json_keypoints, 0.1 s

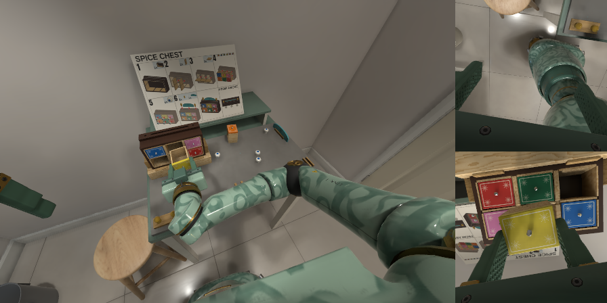R 479 41 950, 96 7 -25, -10 99 -10, 55. L 307 275 1125, 0 0 -100, 0 -100 0, 110. Base. Head -16 48. Camera 152 -21 1346, 64 -18 -74, -27 -96 0
{"right": {"points": [362.9, 32.2, 980.7, 482.4, 3.9, 953.9, 474.8, 78.1, 946.4]}, "left": {"points": [307.1, 275.0, 1245.4, 307.3, 209.8, 1125.5, 306.8, 339.8, 1125.4]}, "base": [0.0, 0.0, 0.000], "head": [-0.274, 0.840]}

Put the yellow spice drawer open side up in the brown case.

{"right": {"points": [370.1, 41.4, 975.6, 489.9, 19.3, 950.5, 484.1, 84.0, 950.0]}, "left": {"points": [307.0, 274.9, 1245.3, 307.2, 209.7, 1125.4, 306.8, 339.7, 1125.2]}, "base": [0.0, 0.1, 0.000], "head": [-0.271, 0.840]}
